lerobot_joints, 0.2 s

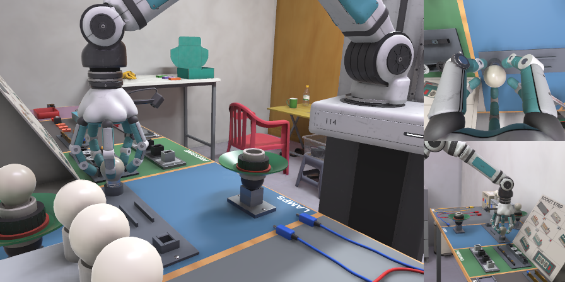R joints 28 40 83 0 56 -49, 605 -292 64, 0 0 -100, 94 35 0, 56, tips 0 -35 146, 34 -11 146, 21 29 146, -21 30 146, -36 -12 146. Torso joints 619. Camera 928 259 289, -71 -64 -28, -67 74 2
{"j1.pos": 28.2, "j2.pos": 40.4, "j3.pos": 83.4, "j4.pos": 0.0, "j5.pos": 56.1, "j6.pos": -48.6, "grip.pos": 35, "thumb_x.pos": 0.0, "thumb_y.pos": -35.3, "thumb_z.pos": 146.2, "index_x.pos": 34.1, "index_y.pos": -11.3, "index_z.pos": 146.3, "middle_x.pos": 20.9, "middle_y.pos": 29.3, "middle_z.pos": 146.3, "ring_x.pos": -21.3, "ring_y.pos": 29.7, "ring_z.pos": 146.1, "little_x.pos": -36.1, "little_y.pos": -12.1, "little_z.pos": 145.9, "t1.pos": 618.5}

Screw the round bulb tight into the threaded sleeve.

{"j1.pos": 28.2, "j2.pos": 40.6, "j3.pos": 83.4, "j4.pos": 0.0, "j5.pos": 55.8, "j6.pos": -48.6, "grip.pos": 31, "thumb_x.pos": 0.0, "thumb_y.pos": -31.3, "thumb_z.pos": 146.2, "index_x.pos": 30.1, "index_y.pos": -9.3, "index_z.pos": 146.3, "middle_x.pos": 18.9, "middle_y.pos": 25.3, "middle_z.pos": 146.3, "ring_x.pos": -19.3, "ring_y.pos": 26.7, "ring_z.pos": 146.1, "little_x.pos": -33.9, "little_y.pos": -11.4, "little_z.pos": 145.9, "t1.pos": 618.6}
